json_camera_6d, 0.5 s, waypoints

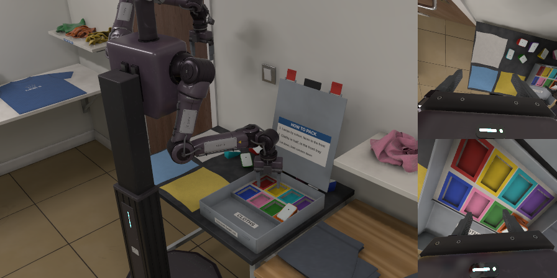R 242 184 1803, 6 88 47, 98 4 -22, 67. L -32 -401 2129, 6 88 48, 73 28 -62, 110. Base. Camera 1137, -6 -88 -48
{"right": {"position": [0.242, 0.184, 1.803], "rotation": [0.210, -0.475, 0.855, 0.975, 0.044, -0.216], "gripper": 0.067}, "left": {"position": [-0.032, -0.401, 2.129], "rotation": [0.679, -0.386, 0.624, 0.732, 0.284, -0.620], "gripper": 0.110}, "base": [0.000, 0.000, 0.000]}

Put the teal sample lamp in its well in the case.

{"right": {"position": [0.190, 0.139, 1.888], "rotation": [-0.360, -0.427, 0.829, 0.931, -0.222, 0.290], "gripper": 0.071}, "left": {"position": [-0.032, -0.401, 2.129], "rotation": [0.679, -0.387, 0.624, 0.732, 0.283, -0.620], "gripper": 0.110}, "base": [0.000, 0.000, 0.000]}
